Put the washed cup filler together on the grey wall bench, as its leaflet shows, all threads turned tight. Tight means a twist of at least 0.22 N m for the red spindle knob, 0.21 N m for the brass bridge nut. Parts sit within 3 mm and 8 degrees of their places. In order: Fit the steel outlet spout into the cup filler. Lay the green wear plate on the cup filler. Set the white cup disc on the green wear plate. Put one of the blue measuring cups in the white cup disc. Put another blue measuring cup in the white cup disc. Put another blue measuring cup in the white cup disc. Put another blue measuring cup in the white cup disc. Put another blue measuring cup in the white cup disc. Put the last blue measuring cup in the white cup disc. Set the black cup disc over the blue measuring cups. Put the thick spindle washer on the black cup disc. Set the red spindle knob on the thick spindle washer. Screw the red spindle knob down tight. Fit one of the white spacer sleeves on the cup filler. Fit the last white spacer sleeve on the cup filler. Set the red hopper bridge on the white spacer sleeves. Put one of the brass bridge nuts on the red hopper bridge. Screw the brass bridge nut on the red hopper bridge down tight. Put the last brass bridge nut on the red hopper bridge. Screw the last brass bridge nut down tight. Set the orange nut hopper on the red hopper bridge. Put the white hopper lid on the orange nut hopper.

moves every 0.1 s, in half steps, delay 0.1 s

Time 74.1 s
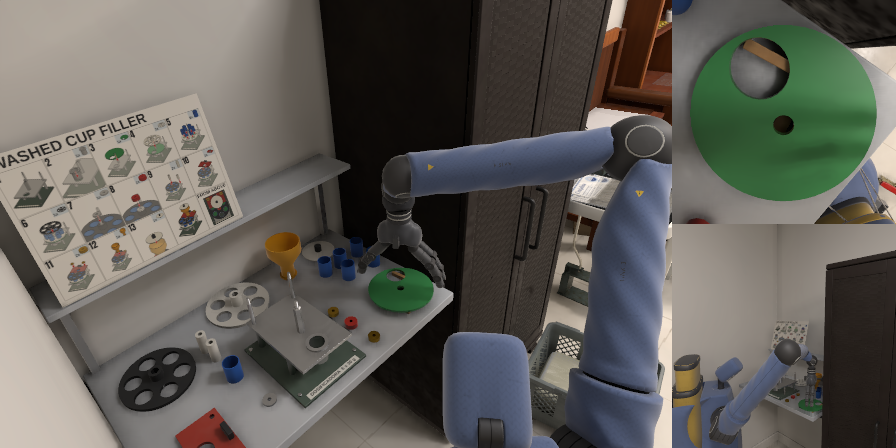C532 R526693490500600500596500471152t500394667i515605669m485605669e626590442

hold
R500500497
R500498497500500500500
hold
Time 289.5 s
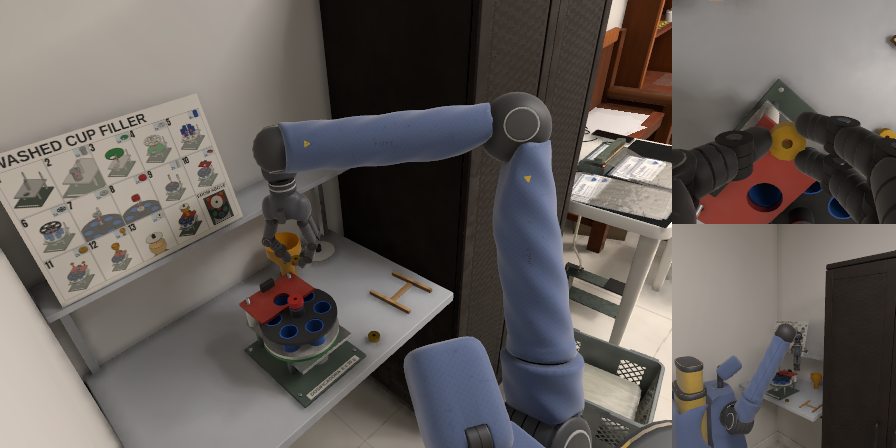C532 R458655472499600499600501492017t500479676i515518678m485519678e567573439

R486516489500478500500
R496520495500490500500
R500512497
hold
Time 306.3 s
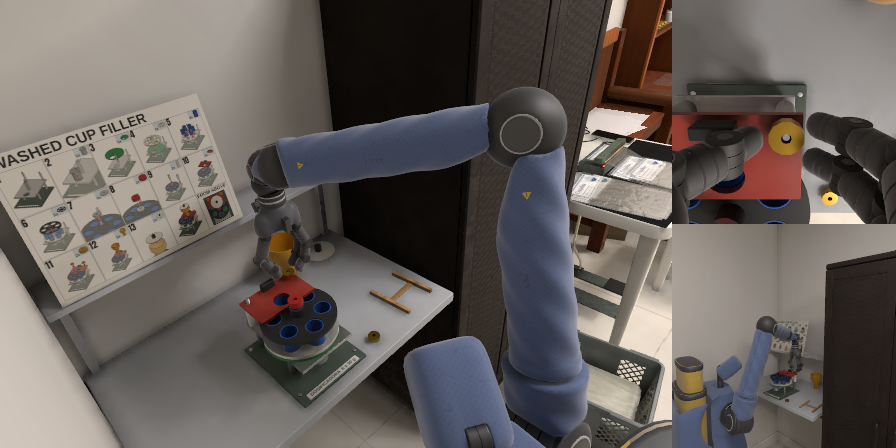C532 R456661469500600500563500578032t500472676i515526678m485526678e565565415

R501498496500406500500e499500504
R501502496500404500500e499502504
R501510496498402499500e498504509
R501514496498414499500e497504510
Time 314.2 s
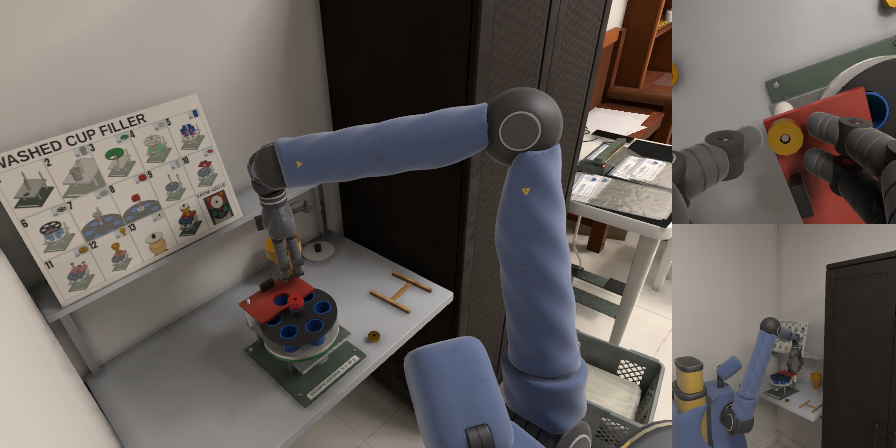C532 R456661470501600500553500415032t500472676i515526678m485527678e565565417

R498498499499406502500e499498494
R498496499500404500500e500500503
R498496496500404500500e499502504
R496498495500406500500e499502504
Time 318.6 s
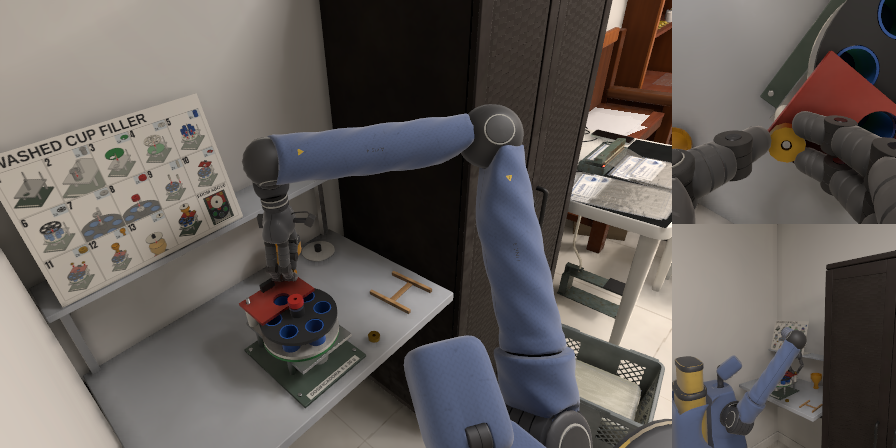C532 R457664470500600500461500408017t500478676i515515677m485519678e566585457

R496498495502592501500i500490496e498500503
R496498495500592500500e496500502
R496496495500592500500e494502501
R495496496501592498500e494502501
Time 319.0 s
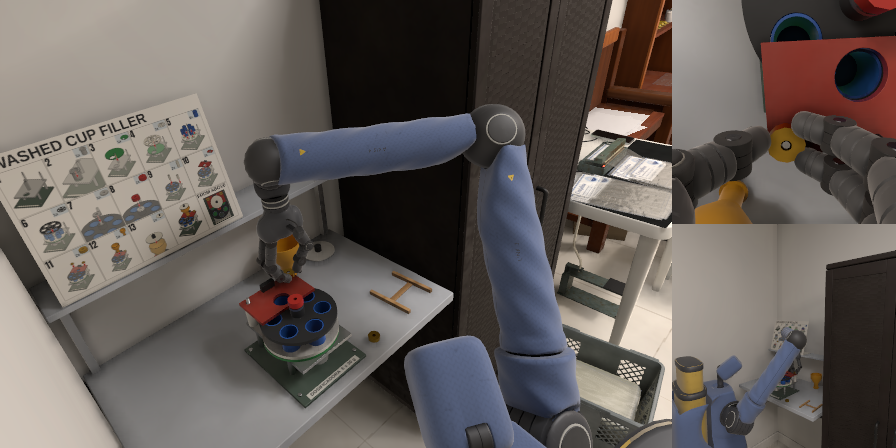C532 R457664469500600499411500455017t500478676i515515677m485519678e567585457

R495496496501592498500e494500501
R495496496502592501500e497500500
R495496496502592501500e499502502
R497496498500592500500e496502502
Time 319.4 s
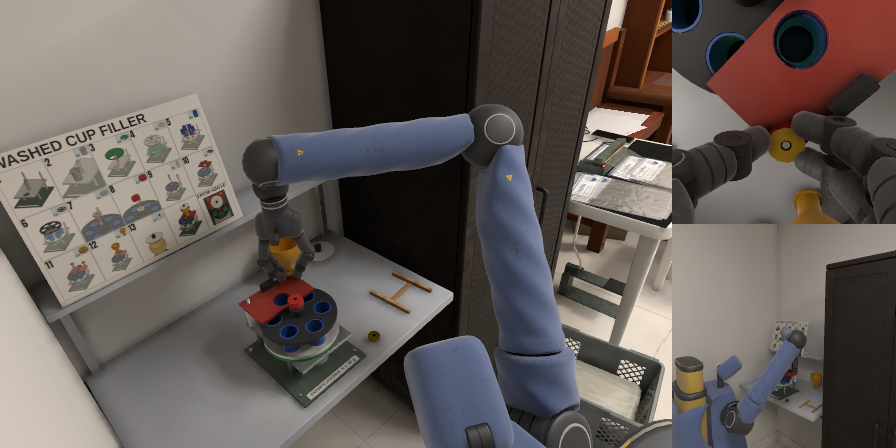C532 R457664469500600500403500524017t500478676i515515677m485520678e566585457

R497496498500592500500e496502502
R497496498502592501500e499502502
R497496498502586501500e499502502
R497496498500554500500
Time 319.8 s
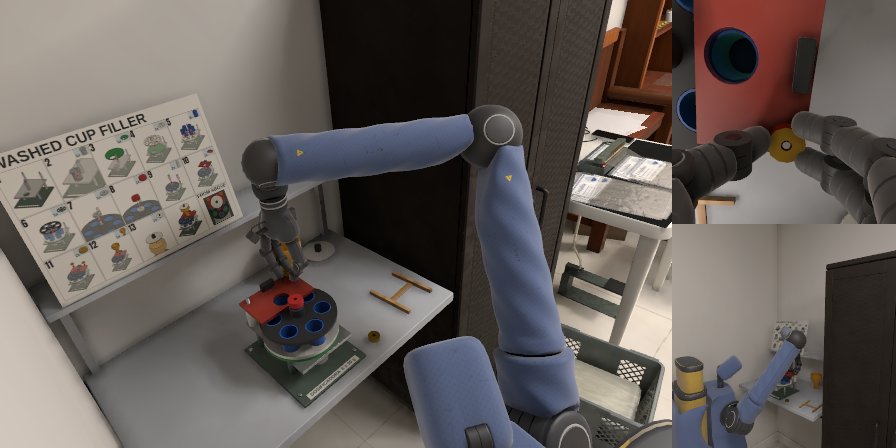C532 R456664469500600500441500581017t500478676i515515677m485520678e566585457

hold
R500496497500502500500
hold
Rt500515494i500493497m500487495
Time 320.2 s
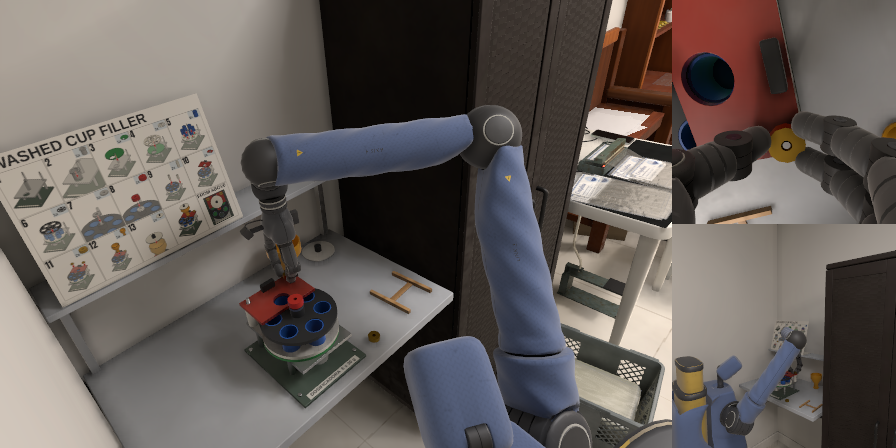C532 R456664469500600500454500589017t500479676i515515677m485520678e566585457

R500496497500496500500t500505498i500497499m500495498e500494493
R500494497500490500500t500499500i500501500m500501500e503484480
R500486497500472500500t500498500i500502500m500502500e501480471
R501480498500452500500t500497500i500503500m500503500e501484476
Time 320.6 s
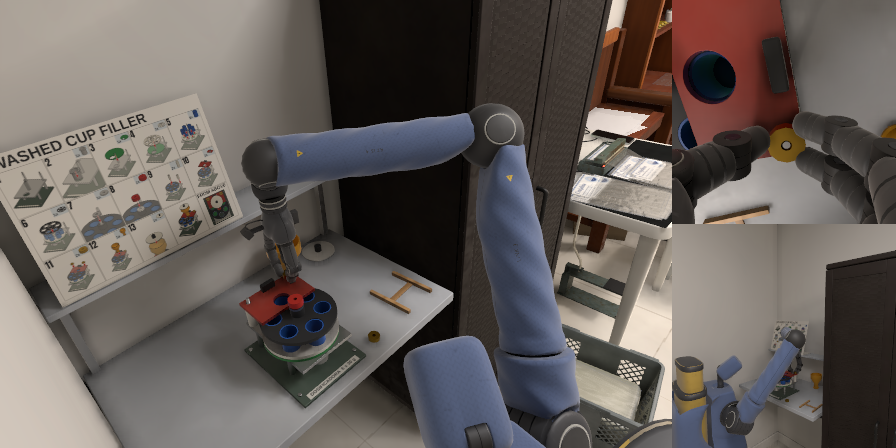C532 R456663469500600500449500586020t500477676i515517678m485521678e566582453

R501484498500428500500t500496500i500504500m500504500e501486478
R501494498500410500500i500508500m500505500e502486477
R501498498500402500500i500507500
R501498498500400500500t500499500e503482470
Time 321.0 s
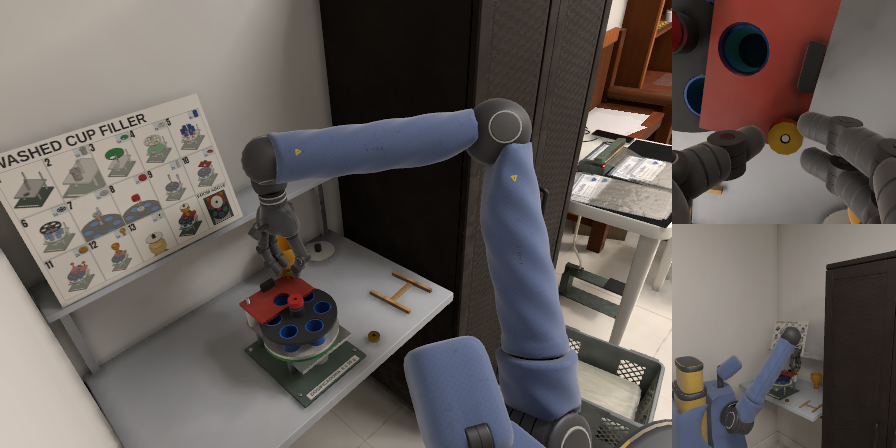C532 R456661469500600500410500543029t500473676i515522677m485526678e567578447

R501496498500400500500i500503501
R501496498500402500500
R501498498500400500500e502482464
R501500498500398500500
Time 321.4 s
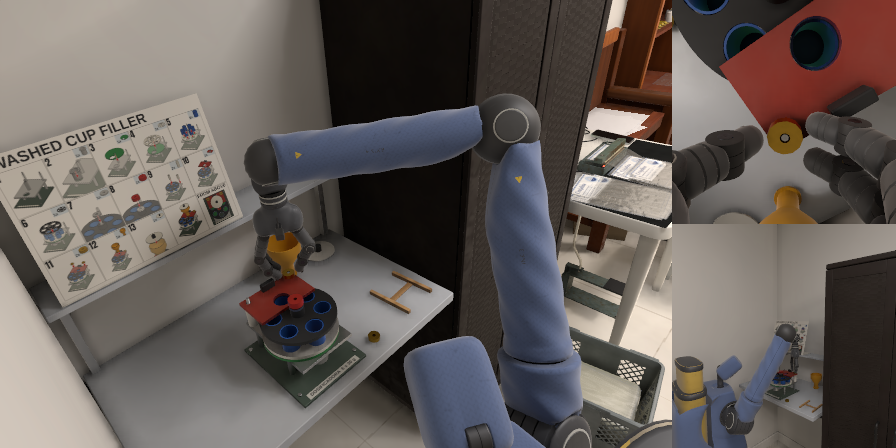C532 R457661469500600500405500469032t500472676i515526678m485527678e567574439

R501496498500398500500e501480458
R498496499500396500500
R498496499500396500500
R498498499500394500500e498484456
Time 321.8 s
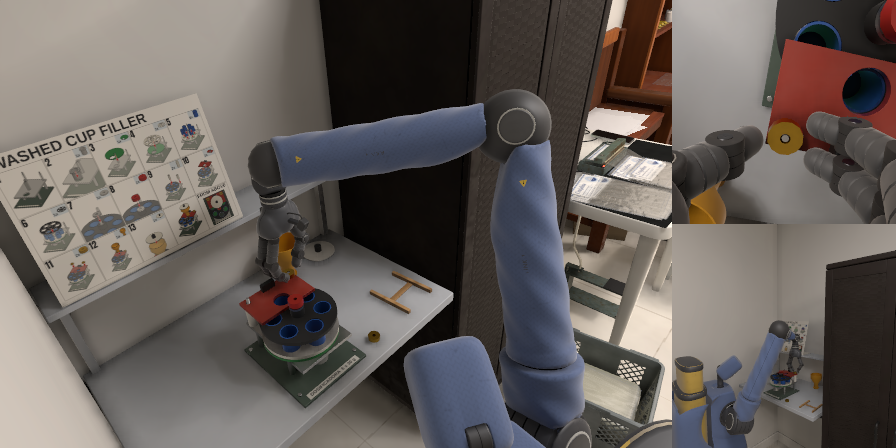C532 R457661469501600500455500411032t500472676i515527678m485527678e567569429

R498498499499392502500
R498498499499392502500e496484455
R498498499500394500500
R500496497502400501500
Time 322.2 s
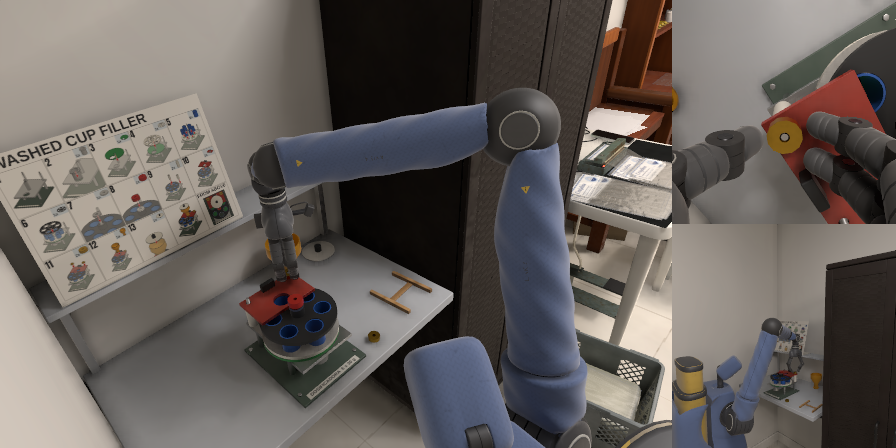C532 R456661470501600499535499406032t500472676i515527678m485527678e565566418

R500498497500402503500e501496486
R498496499499406502500e502500504
R497498498500406500500e497502508
R498498496500406500500e496502505
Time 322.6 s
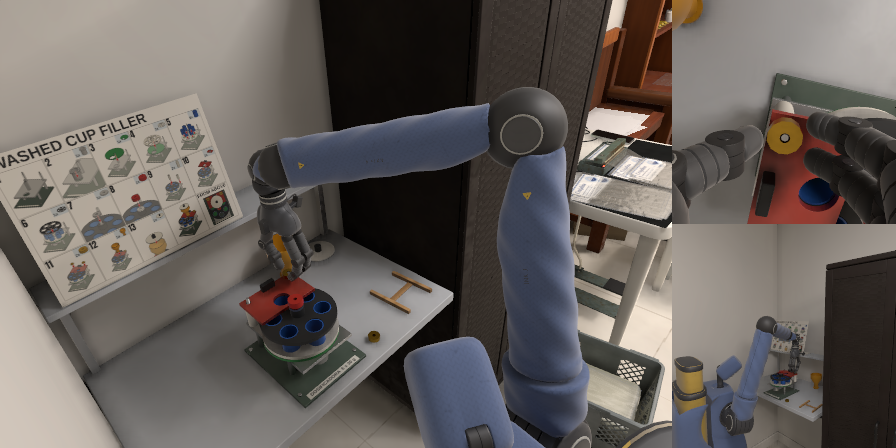C532 R456661470500600500589500454032t500472676i515527678m485527678e565565416

R498498496500404500500e499502504
R498496496500406500500e499500504
R498498496500406500500e499500502
R499498494500406500500e499502502
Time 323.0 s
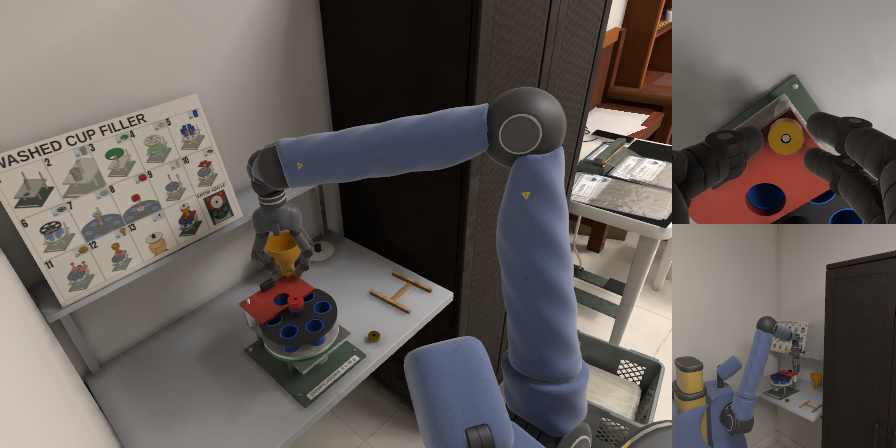C532 R456661470500600500597500525032t500472676i515527678m485527678e565565415

R501498496500406500500e500502503
R501496496500404500500e499502504
R501496496500406500500e499500504
R499498494500406500500e499500504
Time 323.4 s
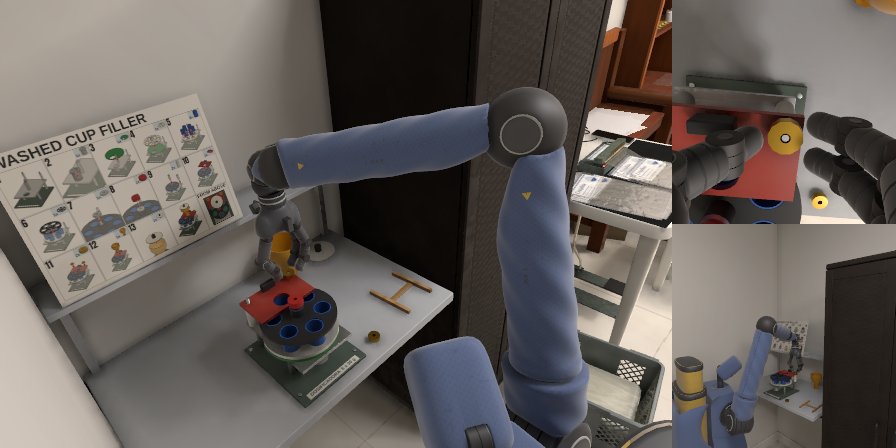C532 R456661469500600500556500583032t500472676i515527678m485527678e565565415

R501502496500406500500e499502504
R501510496498404499500e498504509
R501514498498414499500e497504510
R500508497500452500500e500502507
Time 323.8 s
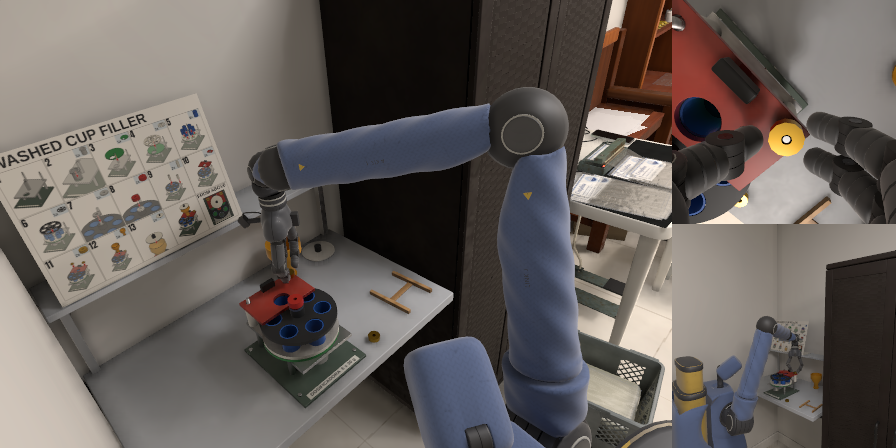C532 R456663469500600500487500599032t500472676i515527678m485527678e565565416

hold
R500496497500498500500
hold
hold
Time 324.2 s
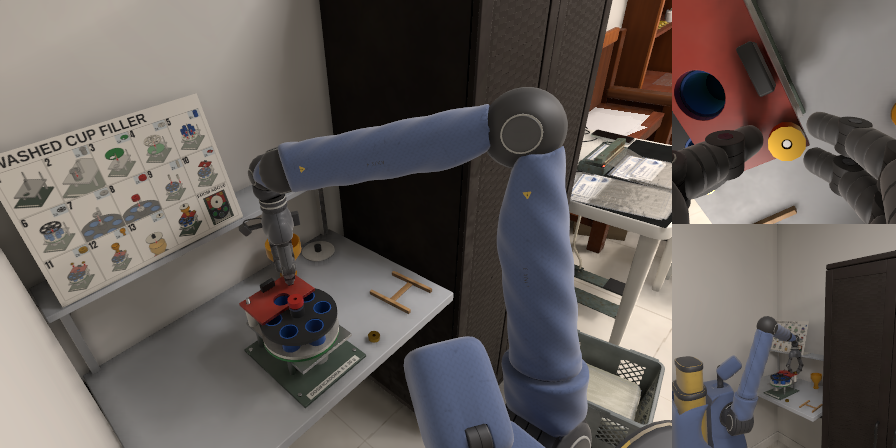C532 R456664469500600500473500596032t500472676i515527678m485527678e565565416

R500498497500504500500t500505500i500494500m500494500
R500498497502510501500e505506521
R500498497502518501500t500505500i500494500m500494500e505510536
R500498497500526500500t500505500i500494500m500494500e504514548
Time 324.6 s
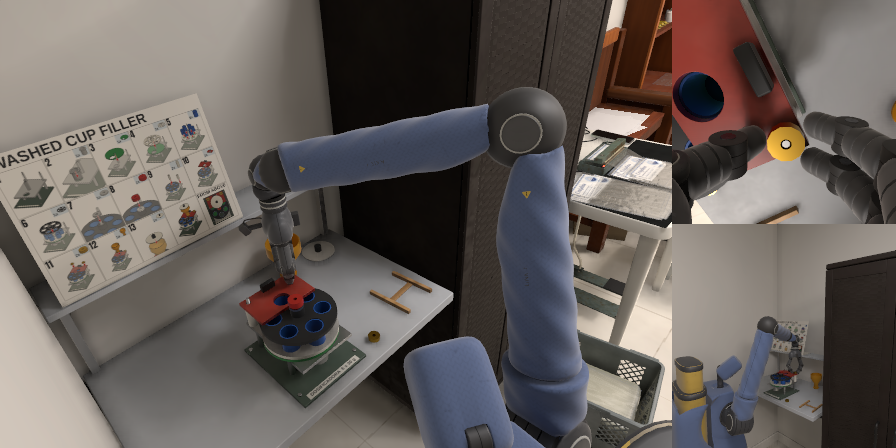C532 R456664469500600500479500598024t500476677i515522678m485523679e566566420

R498498496500542500500t500499500i500494500m500499500e501522563
R497498498501560498500t500499500i500494500m500499499
R498498499501580498500t500505499i500497499m500494498
R498496496500596500500t500514495i500494497m500489496
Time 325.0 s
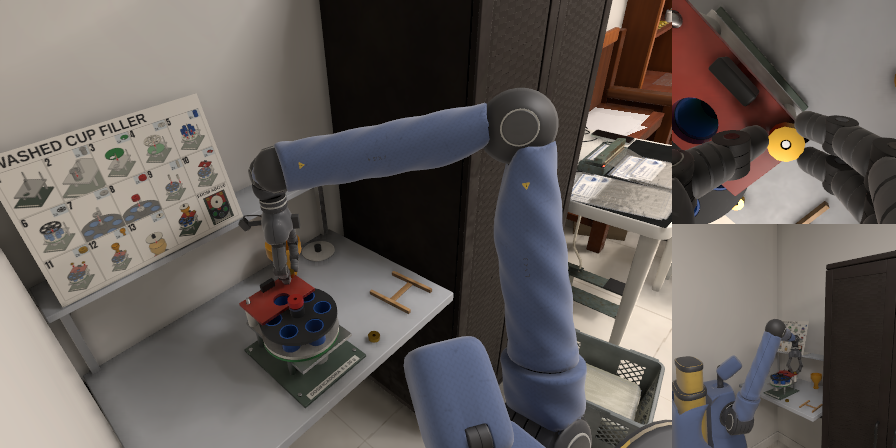C532 R456664469500600500517500599020t500476677i515516679m485521678e567570430

R501498498500604500500t500521492i500489495m500484495
R501498498500606500500t500521491i500486493m500482493
R500496497501604498500i500486494m500483494
R501496498501600498500
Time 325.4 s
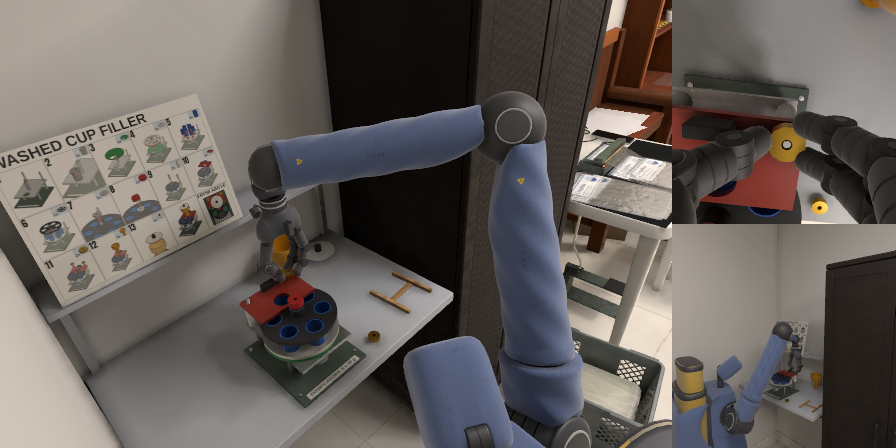C532 R456664470499600500582501558016t500479676i515516678m485520678e567575441

R501496498500600500500
R501496498500600500500
R501496496501600498500
R501496496501600498500e493518527
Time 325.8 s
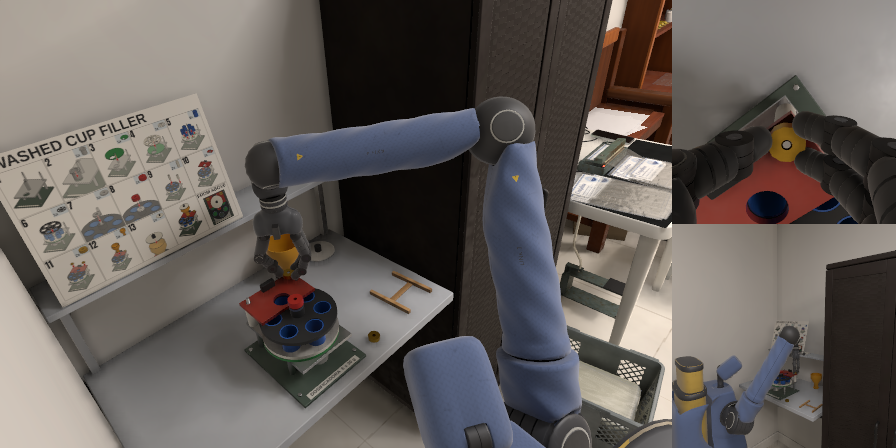C532 R456664470500600500599500485016t500479676i515516678m485519678e566580450

R501496496500596500500
R501496496500596500500
R499496494501596498500e492516524
R499496494501592498500e493506510
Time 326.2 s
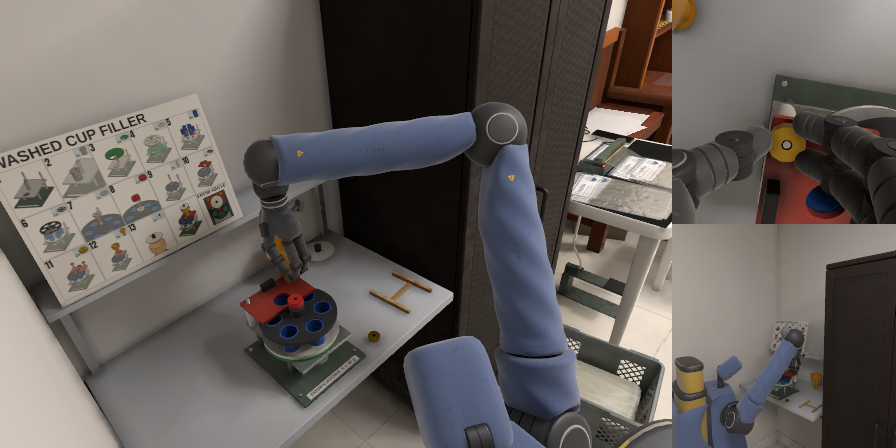C532 R456664470500600500563500422016t500479676i515516678m485519678e566584456

R499496494501584498500e500488483
R499496494500574500500e504474461
R499496494502570501500e506472455
R499496494502570501500e502484474
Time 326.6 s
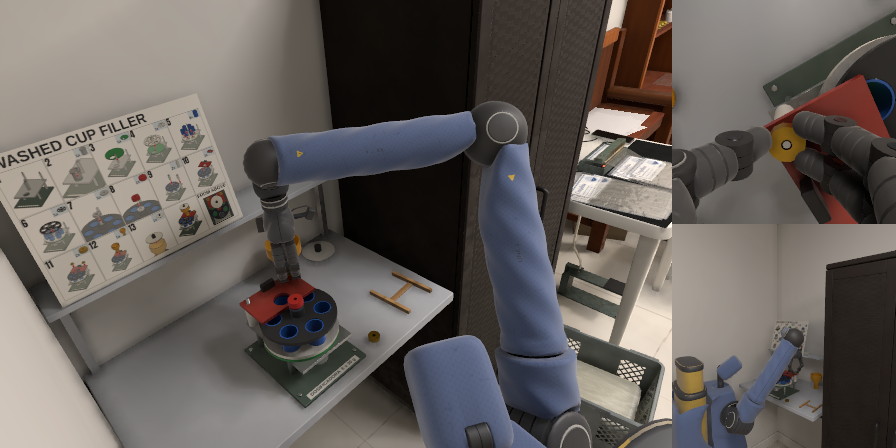C532 R457664470500600499505499400016t500479676i515516678m485519678e567580449

R498496493500572500500e500490483
R498496493500570500500e499494492
R498496493503570500500
R496496495501570498500e496502502
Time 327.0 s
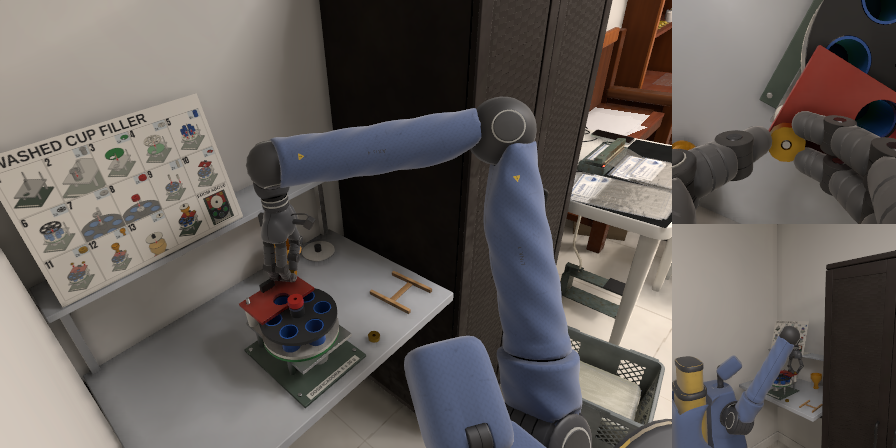C532 R457664470500600500453500412016t500479677i515515677m485519678e568579448

R498496496500570500500i500489495e495496494
R496496495501570498500
R496496495501570498500e495498496
R496496495503570500500e497496490
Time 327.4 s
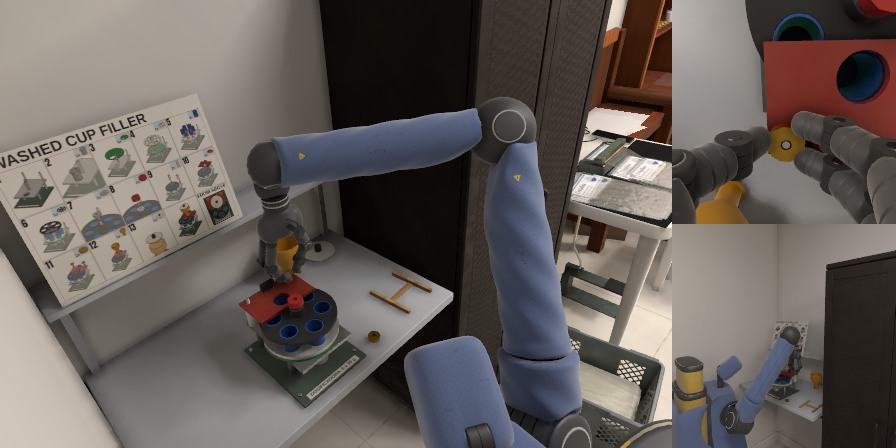C532 R457664469500600499414500448016t500479676i515515677m485519678e568579448

R496496495503570500500e497500498
R497496498500570500500e498498496
R497496498500570500500e497500500
R495496496500570500500e496504505
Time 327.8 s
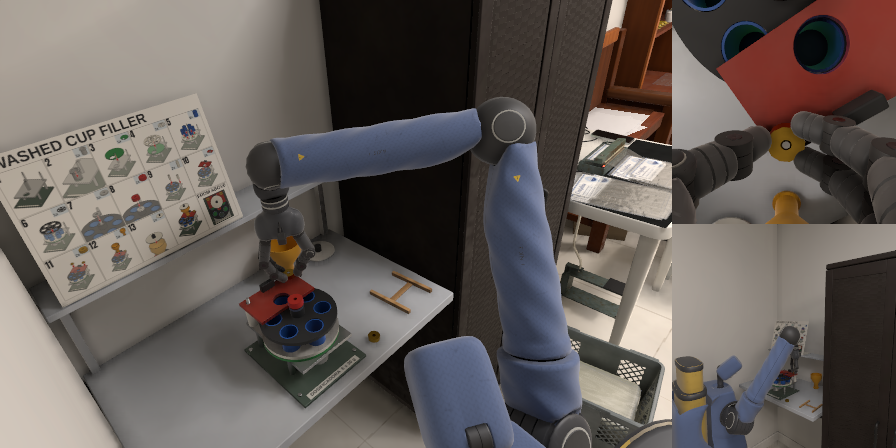C532 R457664469500600499400500500016t500479676i515515677m485519678e568578447

R497496498500570500500e497498498
R497496498503572500500
R497496498503570500500e495510516
R497494498500570500500e497508510
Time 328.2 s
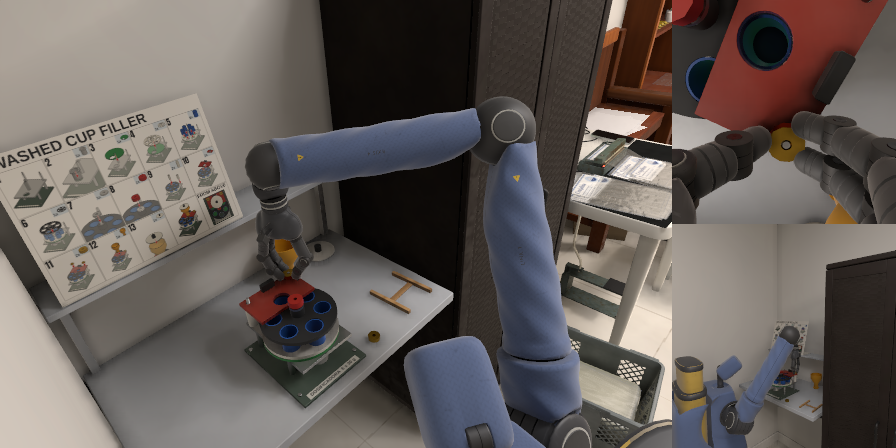C532 R456664469500600500414500551016t500479676i515515677m485519678e567579449

R497494498500572500500e500498497
R497496498500564500500e498500499
R498496499502542501500
R500498497500500500500
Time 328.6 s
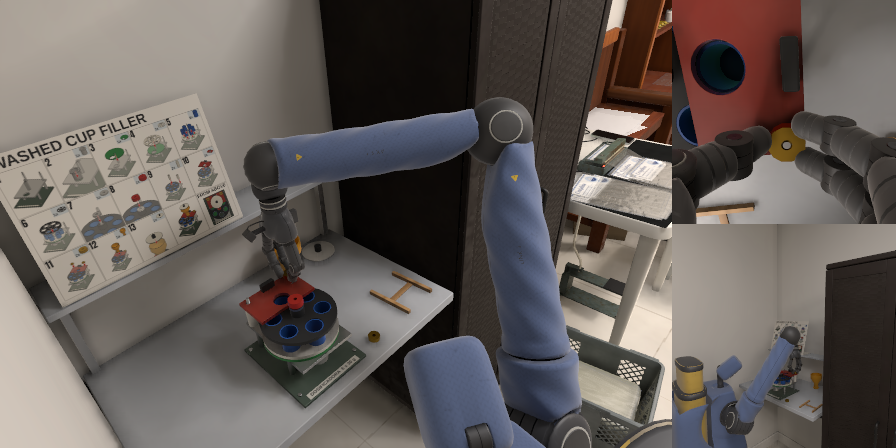C532 R456664469500600500448500585016t500479676i515515677m485520678e567579449

Ri500490496m500482493
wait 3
Ri500490497m500483494
R500498497500500500500t500510496i500495498m500492497
R500498497500498500500t500499500i500500499m500500501
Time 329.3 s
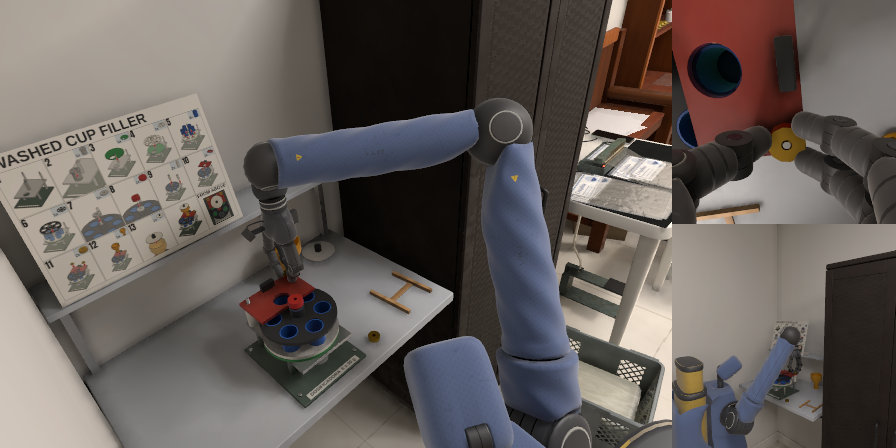C532 R456664469500600500445500583016t500479676i515515677m485520678e567579448

R500496497500494500500t500498500i500501500m500502500
R500494497500490500500t500497500i500503500m500503500
R500488497500476500500t500497500i500504500m500504500
R501482498500460500500t500495500i500509500m500505500
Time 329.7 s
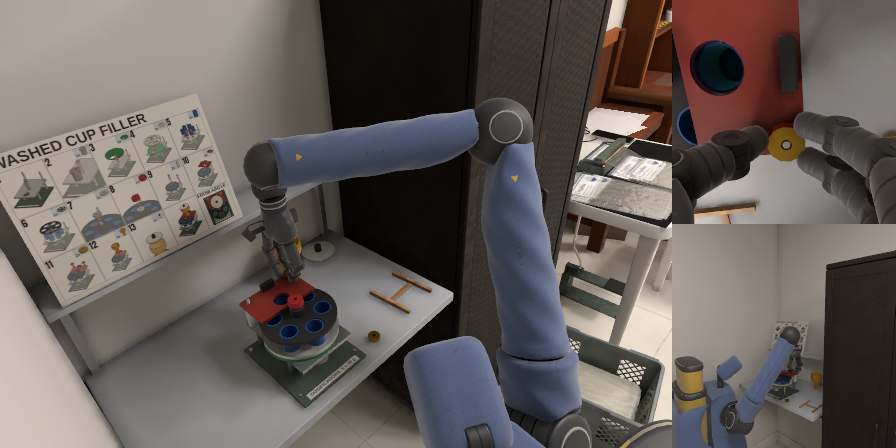C532 R456664469500600500439500579022t500476677i515518677m485522679e567578447

R501486498500448500500t500497500e499484474
R500496497500442500500t500498500e501486476
R500504497500438500500
R501510498500442500500
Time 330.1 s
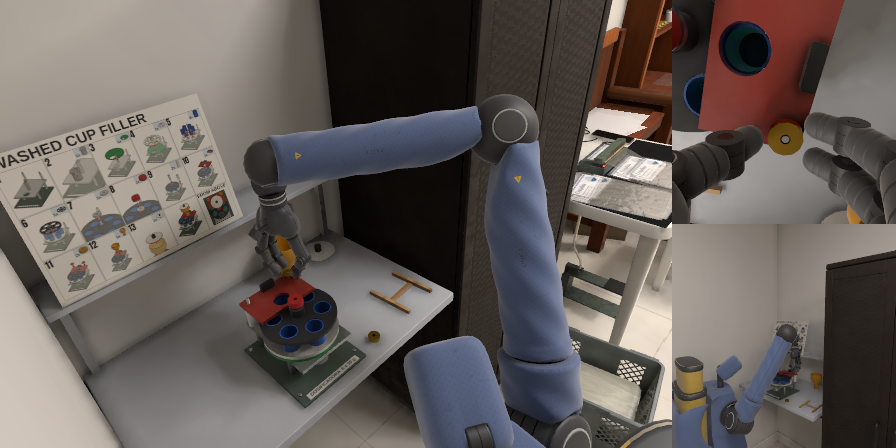C532 R456662469500600500413500549032t500472677i515526678m485527679e567575442

R501506498500464500500
hold
hold
hold
